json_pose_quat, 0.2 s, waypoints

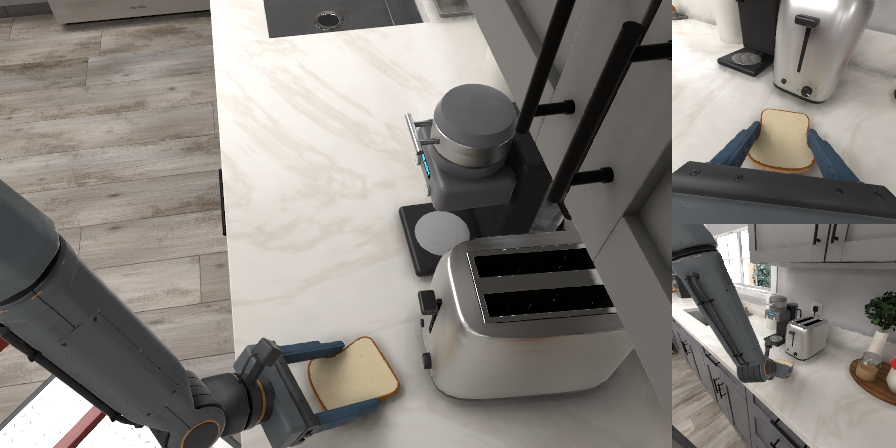R 525 323 17, 35 74 -58, 90 -43 0, 88. Camera 707 33 862, -34 48 -81, 81 58 0
{"arm": {"position": [0.525, 0.323, 0.017], "rotation": [0.245, -0.751, -0.476, -0.386], "gripper": 0.088}}

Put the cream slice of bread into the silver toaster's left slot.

{"arm": {"position": [0.523, 0.321, 0.016], "rotation": [0.248, -0.748, -0.481, -0.385]}}
